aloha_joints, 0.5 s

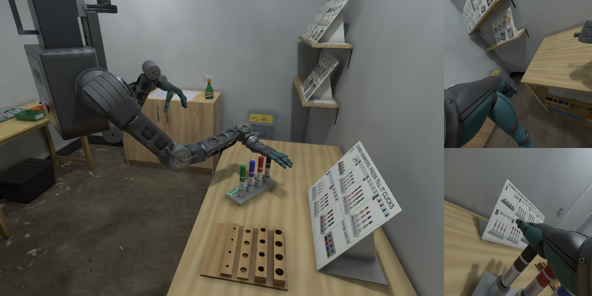R joints 31 5 -2 66 -58 -92 82, 605 -460 95, -1 -45 -89, 3 -89 45, 30, tips 57 103 74, 26 144 97, 4 153 102, -18 145 98. L joints 20 -7 -27 128 -16 -115 18, 457 68 271, 0 0 -100, -100 0 0, 96, tips 15 12 123, 21 -106 124, 4 -106 125, -13 -107 122. Torso joints 418. Camera -189 -1026 669, 59 67 -44, 76 -65 2
[0.343, -0.126, -0.472, 2.241, -0.271, -2.009, 0.309, 1.00, 0.015, 0.012, 0.123, 0.021, -0.106, 0.124, 0.004, -0.106, 0.125, -0.013, -0.107, 0.122, 0.539, 0.088, -0.041, 1.152, -1.016, -1.613, 1.435, 0.31, 0.057, 0.103, 0.074, 0.026, 0.144, 0.097, 0.004, 0.153, 0.102, -0.018, 0.145, 0.098, 0.418]

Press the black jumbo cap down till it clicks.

[0.344, -0.126, -0.472, 2.247, -0.271, -2.015, 0.306, 1.00, 0.015, 0.012, 0.123, 0.021, -0.106, 0.124, 0.004, -0.106, 0.125, -0.013, -0.107, 0.122, 0.529, 0.089, -0.051, 1.140, -1.024, -1.613, 1.449, 0.31, 0.056, 0.103, 0.075, 0.026, 0.144, 0.097, 0.004, 0.153, 0.102, -0.017, 0.145, 0.098, 0.417]
